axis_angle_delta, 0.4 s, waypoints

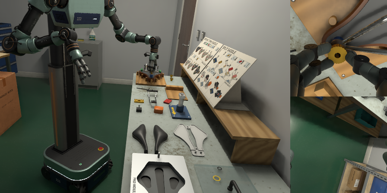R 381 -300 207, 55 -11 -83, 68 -51 52, 126, tips 0 -75 146, 12 74 147, -12 74 147. L 401 436 108, 1 0 -100, 2 100 0, 16, tips 0 18 145, 12 -18 147, -12 -14 146. Base. Camera 1129 -1076 557, -42 83 -38, 87 48 9

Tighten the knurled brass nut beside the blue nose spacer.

right position: -0.2 0.0 0.0; rotation: 0.08 -1.00 -0.05 0.1; index: 0.0 0.0 0.0; middle: 0.0 0.0 0.0
left position: -0.3 -0.1 0.0; rotation: 0.05 0.05 -1.00 10.7; gripper: 0.1; thumb: 0.0 -2.8 -1.5; index: 0.0 2.3 -1.0; middle: 0.0 1.7 -0.8
base: 0.0 0.0 0.0
